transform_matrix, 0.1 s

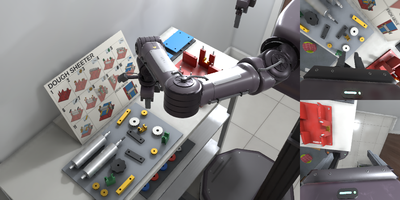R 384 -233 258, 0 -1 -100, 20 -98 1, 110. L 429 363 182, 0 -1 -100, 59 -81 1, 26. Base. Camera -106 991 1206, 41 -48 -77, -77 -64 0
right matrix: 0.979 0.205 -0.004 0.384 0.205 -0.979 -0.009 -0.233 -0.005 0.008 -1.000 0.258; gripper: 0.110
left matrix: 0.811 0.585 -0.004 0.429 0.585 -0.811 -0.009 0.363 -0.009 0.005 -1.000 0.182; gripper: 0.026
base: 0.000 0.000 0.000

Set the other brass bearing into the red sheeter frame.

right matrix: 0.979 0.204 -0.002 0.382 0.204 -0.979 -0.007 -0.236 -0.004 0.007 -1.000 0.258
left matrix: 0.812 0.584 -0.002 0.428 0.584 -0.812 -0.008 0.360 -0.006 0.006 -1.000 0.184
base: 0.012 0.023 0.000
